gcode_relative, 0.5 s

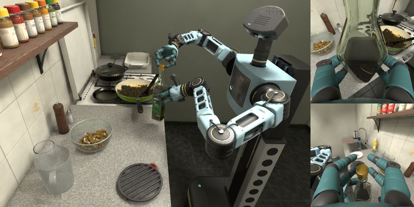R 485 -29 380, 37 92 -17, 93 -37 -1, 22, tips 19 -19 131, 19 19 131, -19 21 131, -19 -21 131. L 487 -26 196, 76 -43 -49, -50 -87 -1, 54, tips 19 35 130, 19 -35 131, -19 -35 131, -19 35 131. Camera 546 878 713, -3 -85 -53, -100 1 4

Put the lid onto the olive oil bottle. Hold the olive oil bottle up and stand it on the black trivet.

T1 G91 G1 X1.3 Y3.4 Z-7.3 A-10.5 B4.2 C0.0 S22.0
T1 M100 (middle) 0.0 -1.0 -1.0
T1 M100 (ring) 0.0 1.6 -1.1
T2 G91 G1 X0.0 Y0.3 Z0.0 A0.0 B0.0 C0.0 S39.0
T2 M100 (thumb) 0.0 -0.1 1.0
T2 M100 (index) 0.0 0.5 -1.0
T2 M100 (middle) 0.0 0.6 -1.0
